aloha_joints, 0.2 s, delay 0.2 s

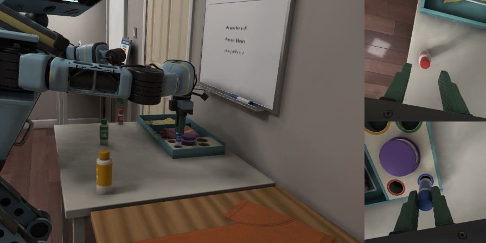R joints 112 18 -86 71 85 -90 53, 598 -97 883, -1 1 -100, 0 -100 -1, 20. L joints 106 69 -79 115 -98 87 -135, 469 354 901, 11 0 -99, -1 -100 0, 42. Torso joints 393. Base. Camera 130 -1210 1248, 38 89 -26, 92 -37 7
[1.850, 1.212, -1.375, 2.013, -1.714, 1.520, -2.354, 0.38, 1.956, 0.314, -1.500, 1.241, 1.482, -1.574, 0.927, 0.18, 0.393, 0.000, 0.000, 0.000]

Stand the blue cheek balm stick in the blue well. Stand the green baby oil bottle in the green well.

[1.851, 1.212, -1.375, 2.013, -1.713, 1.520, -2.354, 0.38, 1.947, 0.317, -1.502, 1.249, 1.476, -1.567, 0.932, 0.15, 0.393, 0.000, 0.000, 0.000]
